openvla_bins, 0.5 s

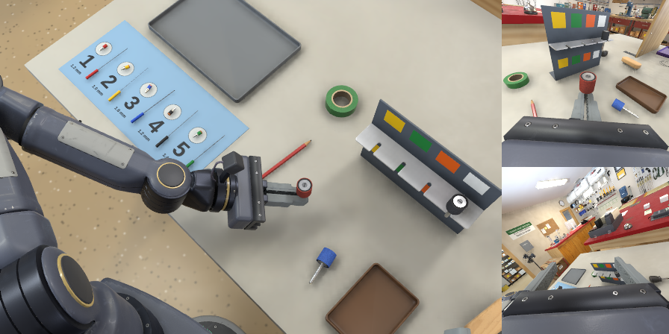R 219 157 417, 10 -88 47, 92 27 30, 110. L 81 49 842, 94 9 33, 6 91 -42, 5. Camera 1623, -4 -41 -91

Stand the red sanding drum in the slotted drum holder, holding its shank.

128 128 128 128 128 128 255 193 127 104 127 99 66 0
